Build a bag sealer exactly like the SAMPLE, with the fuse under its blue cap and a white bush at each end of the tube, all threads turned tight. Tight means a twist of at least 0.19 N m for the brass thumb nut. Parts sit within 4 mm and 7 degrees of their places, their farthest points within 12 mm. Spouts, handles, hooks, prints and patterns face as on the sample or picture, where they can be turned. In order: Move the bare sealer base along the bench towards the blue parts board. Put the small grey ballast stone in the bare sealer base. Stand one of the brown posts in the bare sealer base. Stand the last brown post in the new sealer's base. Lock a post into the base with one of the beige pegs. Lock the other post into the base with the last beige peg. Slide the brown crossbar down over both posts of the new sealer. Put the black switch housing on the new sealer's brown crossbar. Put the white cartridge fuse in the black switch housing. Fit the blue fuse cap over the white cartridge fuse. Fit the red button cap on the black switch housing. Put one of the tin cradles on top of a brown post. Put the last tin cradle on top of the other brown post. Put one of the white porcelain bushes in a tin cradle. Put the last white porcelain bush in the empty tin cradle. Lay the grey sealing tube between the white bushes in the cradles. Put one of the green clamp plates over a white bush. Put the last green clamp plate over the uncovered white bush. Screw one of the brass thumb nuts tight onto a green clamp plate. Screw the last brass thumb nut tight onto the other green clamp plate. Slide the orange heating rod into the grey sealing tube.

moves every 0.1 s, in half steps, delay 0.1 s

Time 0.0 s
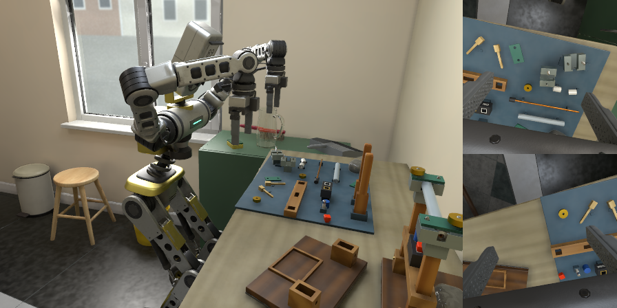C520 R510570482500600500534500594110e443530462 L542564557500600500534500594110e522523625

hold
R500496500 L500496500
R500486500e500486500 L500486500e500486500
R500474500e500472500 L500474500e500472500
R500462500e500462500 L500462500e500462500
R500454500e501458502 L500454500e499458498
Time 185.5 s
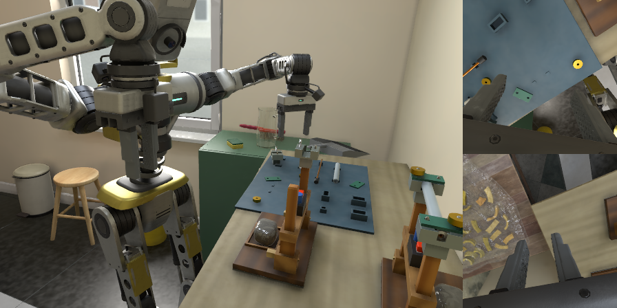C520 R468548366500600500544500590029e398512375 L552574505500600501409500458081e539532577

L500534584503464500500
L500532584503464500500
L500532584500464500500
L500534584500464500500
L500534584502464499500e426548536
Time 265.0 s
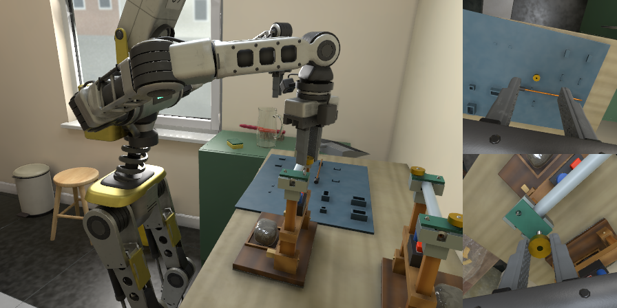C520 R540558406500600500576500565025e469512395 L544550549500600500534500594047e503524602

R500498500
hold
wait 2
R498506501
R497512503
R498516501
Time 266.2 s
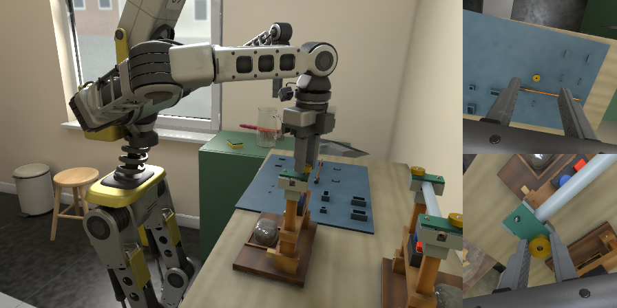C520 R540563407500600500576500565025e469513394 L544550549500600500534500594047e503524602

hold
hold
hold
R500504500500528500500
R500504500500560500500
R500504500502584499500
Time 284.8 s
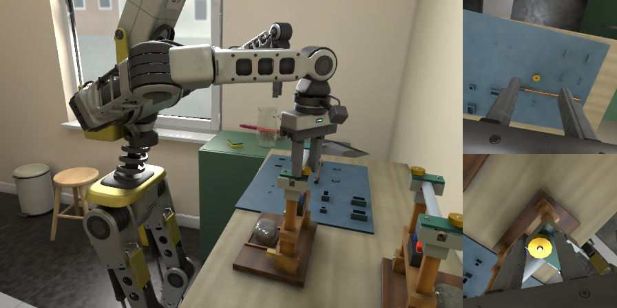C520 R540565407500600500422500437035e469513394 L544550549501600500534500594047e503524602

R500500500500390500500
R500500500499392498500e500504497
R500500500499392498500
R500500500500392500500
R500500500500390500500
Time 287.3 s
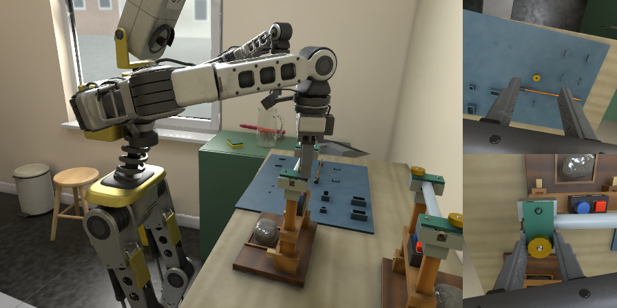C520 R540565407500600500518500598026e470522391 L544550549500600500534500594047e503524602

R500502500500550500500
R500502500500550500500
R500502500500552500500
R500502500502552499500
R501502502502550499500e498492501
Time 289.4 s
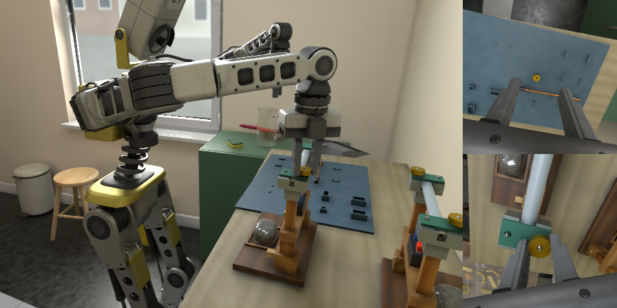C520 R540565406500600500599500510025e470520392 L544550549500600500534500594047e503524602

R501500502500520500500
hold
hold
R501500502500502500500
R501500502500500500500
R501500502500496500500
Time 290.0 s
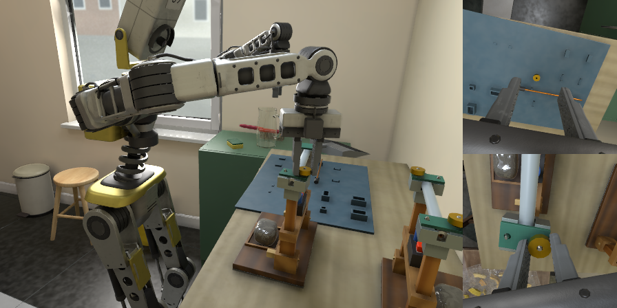C520 R540565406500600499600500499025e470519392 L544550549501600500534500594047e503524602

R501500502502496499500
R501500502502496499500
R501500502500494500500
R501500502500494500500
R501500502500494500515
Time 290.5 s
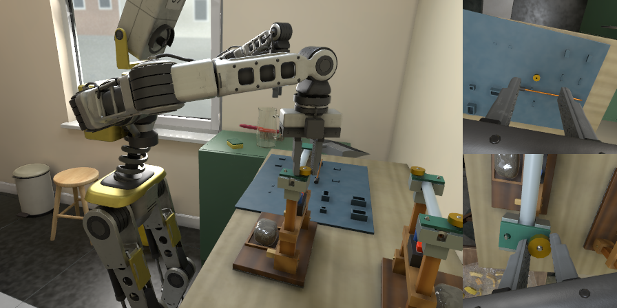C520 R540565406500600499600500504025e470520392 L544550549500600500534500594047e503524602

hold
hold
hold
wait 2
R500486500 L503508500500494500500
R500470500 L507516499500486500500
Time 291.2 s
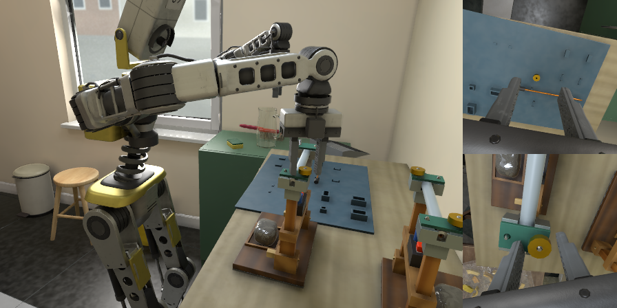C520 R540565407500600499600500506040e470520392 L544550549500600500534500594047e503524602

R500462503 L512524498500478500500
R496464501 L513532497500472500500
R482472494 L516538497500466500500
R466480487 L517540496500462500500
R445484481502500499500 L517540496500462500500
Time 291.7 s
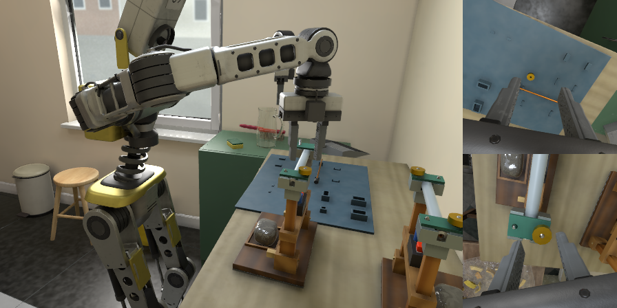C520 R538556406500600499600500506040e469516393 L547557549500600501512499599047e504526602

R427486475 L517540496500462500500
R416488471e425498451 L517540496500462500500
R412490470e420500455 L519542497500462500500
R409492469 L519542497499462498500
R409492469 L519540495500464497500
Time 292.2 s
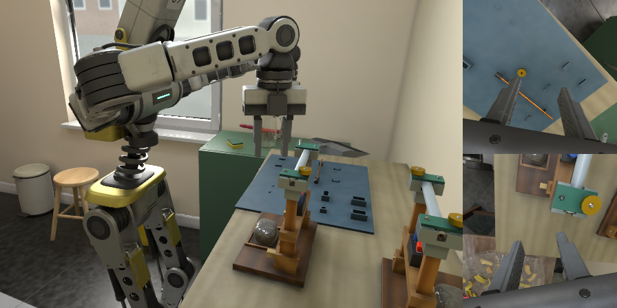C520 R516552398501600499600499506040e446516378 L553570548500600500472499596047e506530601

R419492472501500502500 L517540496502464499500
R434494477 L519542497500462500500
R452494483 L520542496500462500500
R467496489 L520542496500462500500e509502489
R482498494 L517542496500462500500
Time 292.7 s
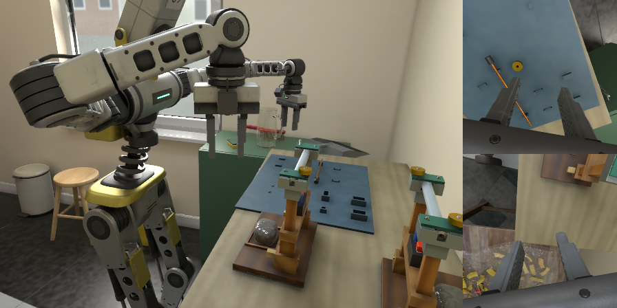C520 R498550392501600500600499506040e433520373 L557580547500600501442499582047e508532599

L517540496499462498500
L519542497499464498500
L519540497500464500500
L517540496500462500500
L517542496500462500500
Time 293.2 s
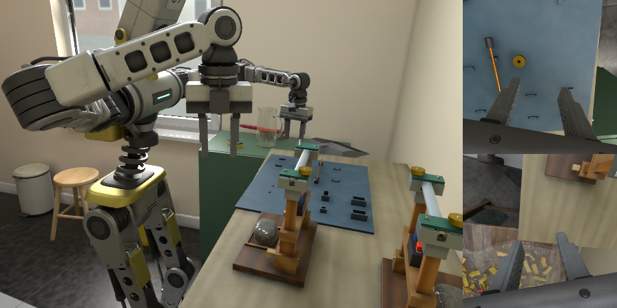C520 R496550392500600500600500506040e431521372 L563593546500600501415499553047e512535595

L519542497502462499500
L519540497500462497500
L519540497499462498500
L519542497500464500500
L519542495500464500500
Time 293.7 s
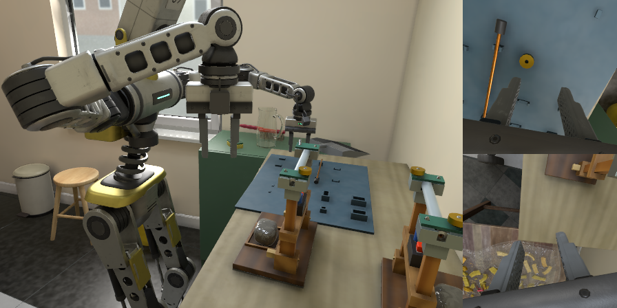C520 R496550392500600500600500506040e431521372 L568603545500600501402500522047e514538592

L517540496500462500500
L516536497499466498500
L514532498500470497500
L513524497502478499500
L509516498500486500500
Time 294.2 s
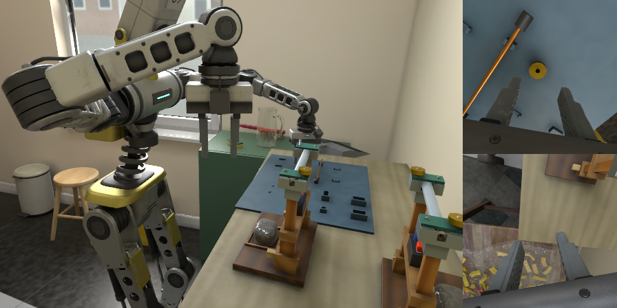C520 R496550392500600500600500506040e431521372 L573615544500600501401500486047e518543587

L504508499500492500500
hold
hold
hold
hold
L499516498497502500500
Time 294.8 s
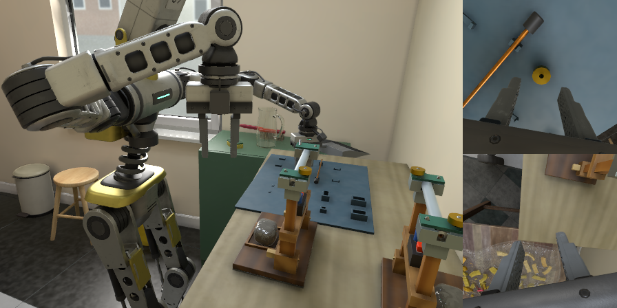C520 R496550392500600500600500506040e431521372 L573616544500600501402500481047e518544586

L499534496
L499546496e504514492
Re497496500 L499544496500502500500e505512491
L499530498e504508492
L500518500e500508497
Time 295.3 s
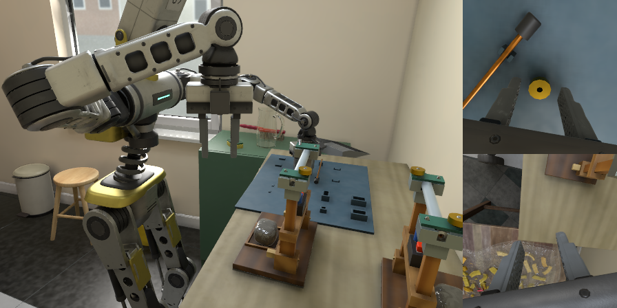C520 R496550392500600500600500506040e431521372 L573626543500600500401500483047e519547585

L500510500e500506497
L500502500
hold
L498502501500500500460
L500500500500500500460
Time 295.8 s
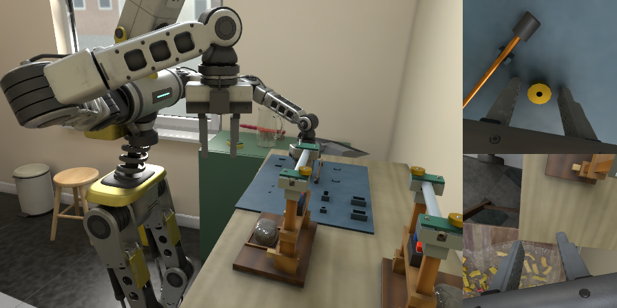C520 R496550392500600500600500506040e431520372 L573627543500600500401500483035e519548584

L500500500500500500465
hold
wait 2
L500482500
L500464497500498500500
L496450483500490500500
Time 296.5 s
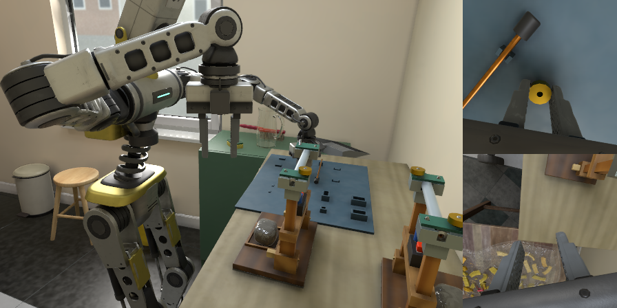C520 R496550392500600500600500506040e431520372 L573625543500600500401500483025e519547584

L489444465500482500500
L483442446500474500500
L482444434500468500500
L479444431500464500500
L479442431498464501500
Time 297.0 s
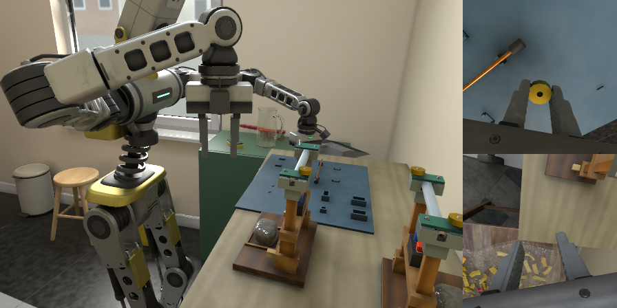C520 R496550392500600500600500506040e431520372 L569610530501600500408501461025e520541582

L480442433498464501500
L481444430500464500500e513470460
L481444430500464500500e512464456
L479442431501464502500e510468455
L479442431500464500500
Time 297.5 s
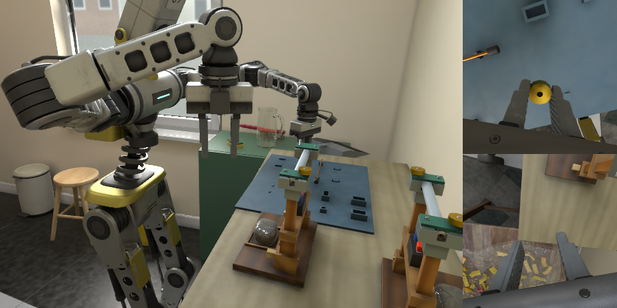C520 R496550392500600500600500506040e431521372 L563592509500600500429500429025e524532570

R500500500 L479444431500466500500
L479444431498466501500
L482444432498464501500
L482442432500464500500
L479442431500464500500
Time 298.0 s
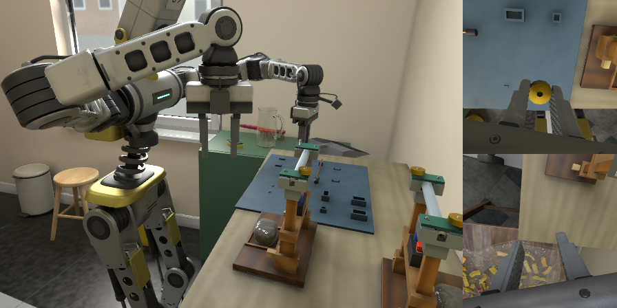C520 R496550392500600500600500506040e431521372 L558578492500600499454499411025e526526558

L479442431500464500500
L479444431500464500500
L479444431500466500500
L479444431500466500500
L480446433500466500500
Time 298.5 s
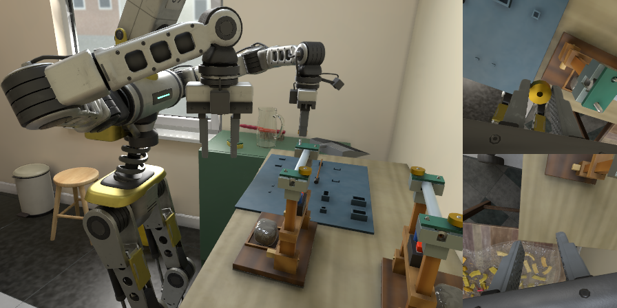C520 R496550392500600500600500506040e431521372 L552560471500600500490500401025e522516536

L482450434499466498500
L484464443499470498500
L487478456500478500500
L492500472500486500500
L497518484500492500500
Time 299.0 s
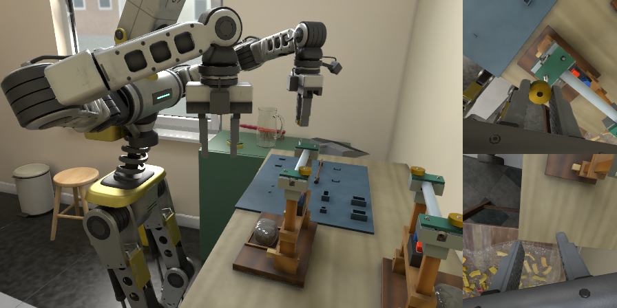C520 R496550392500600500600500506040e431521372 L548552457500600499513500401025e516513521

L499530493500496500500
L500532497
L500520500
hold
hold
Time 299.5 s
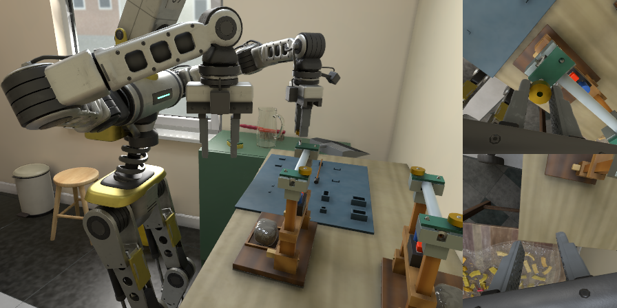C520 R496550392500600500600500506040e431521372 L548558456500600500516500401025e517515520

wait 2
L502508499
L500516497
L500518497
L500518500
L500518500
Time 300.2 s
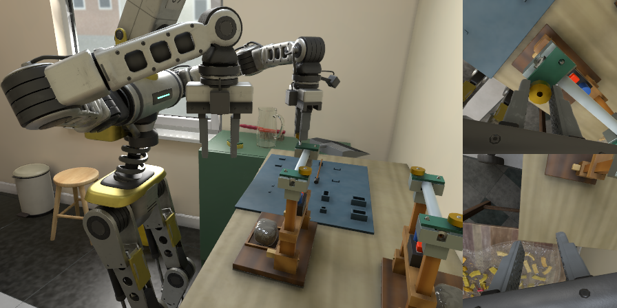C520 R496550392500600500600500506040e431521372 L548561455500600499516499401025e517517521

L500516500
hold
hold
hold
L500502500500536500500
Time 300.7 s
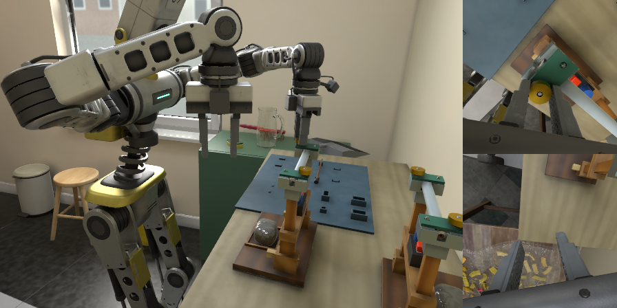C520 R496550392500600500600500506040e431521372 L548564456500600499516499401025e518518521

L500502500500574500500
L500502500500594500500
L500502500500604500500
L500502500500608500500
L500504500500610500500
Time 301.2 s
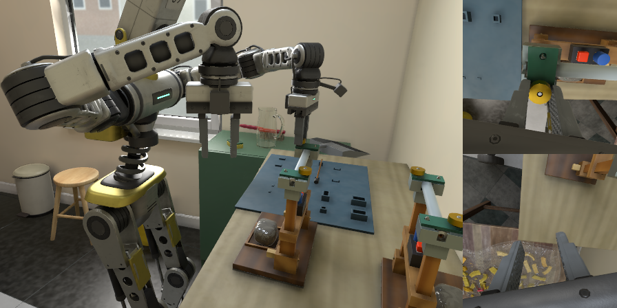C520 R496550392500600500600500506040e431521372 L548564456500600499443500418025e519519521

L500504500500610500500
L500504500500610500500
L500504500500610500500
L500504500500608500500
L500504500500608500500
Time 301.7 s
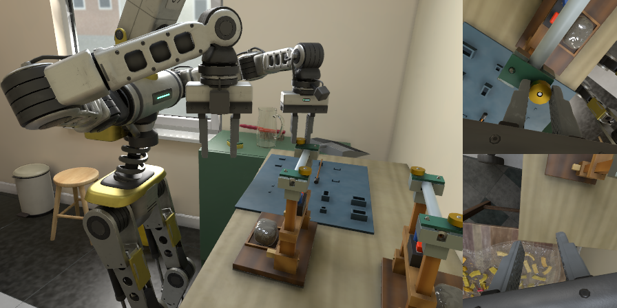C520 R496550392500600500600500506040e431521372 L548564456500600499400500508025e519521521

L500504500500610500500
L500504500500610500500
L500504500500610500500
L500504500500610500500
L500502500502608499500
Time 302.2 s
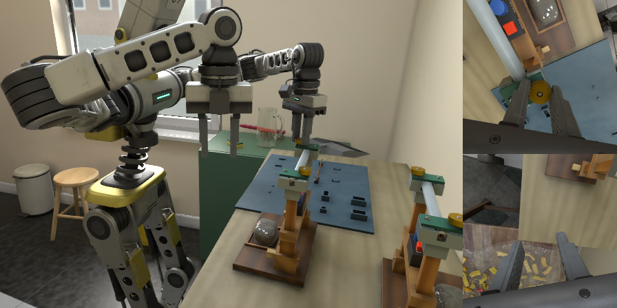C520 R496550392500600500600500506040e431521372 L548564456500600499466501594025e520523521

L500502500502608499500
L500502500500610500500
L500502500500610500500
L500502500500608500500
L500502500502598499500
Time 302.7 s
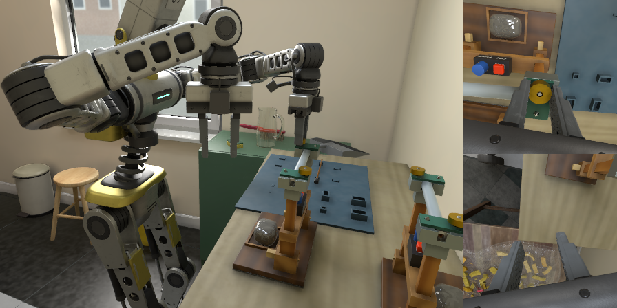C520 R496550392500600500600500506040e431521372 L548564456500600499555501583025e520524521

L500502500502584499500
L500502500500550500500
L500502500500518500500
hold
hold
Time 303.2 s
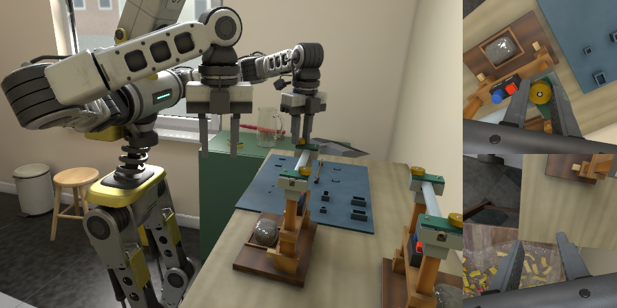C520 R496550392500600500600500506040e431521372 L548564456501600499589500546025e520524521

L500502500501456502511
L500502500500412503500
L500500500498394501500
L500498500500392500500
L500498500500392500500e497486500
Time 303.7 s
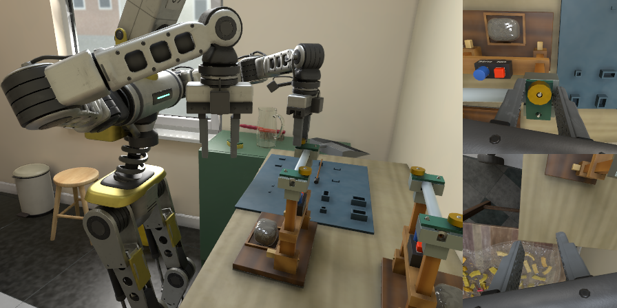C520 R496550392500600500600500506040e431521372 L548564456500600499545501590036e520524521

L500500500500392500500
L500498500500390500500
L500500500498390501500
L502500499498392501500
L500500500501392502500
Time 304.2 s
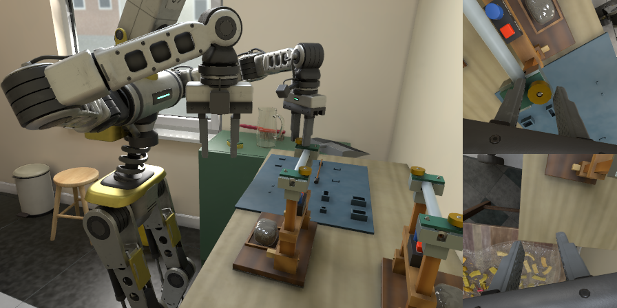C520 R496550392500600500600500506040e431521372 L548564456500600499445501584036e520522521

L500500500501392502500
L500500500500390500500
L500500500500390500500
L500500500500392500500
L500500500500392500500
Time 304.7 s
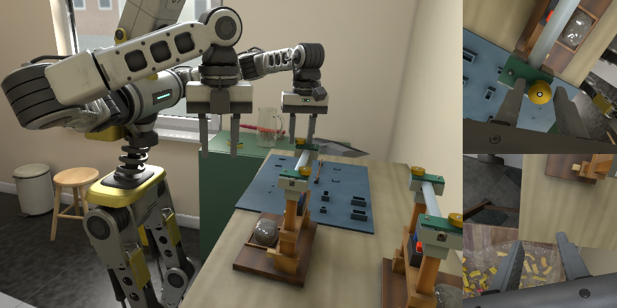C520 R496550392500600500600500506040e431521372 L548564456500600500400500496036e519521521

L500500500500392500500
L500500500500392500500
L500500500500390500500
L500500500500390500500
L500498500500392500500
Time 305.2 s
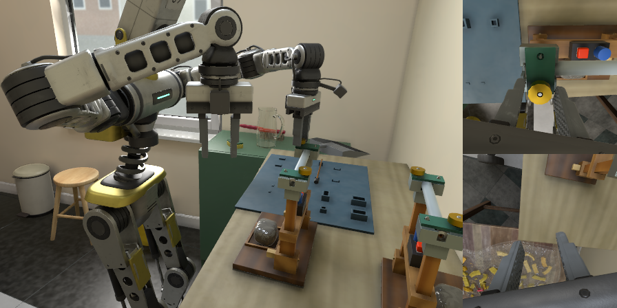C520 R496550392500600500600500506040e431521372 L548564456500600500462500407036e519519521

L500500500500392500500
L500500500498392501500
L500500500498392501500
L501500502501390502500
L500500500501390502500
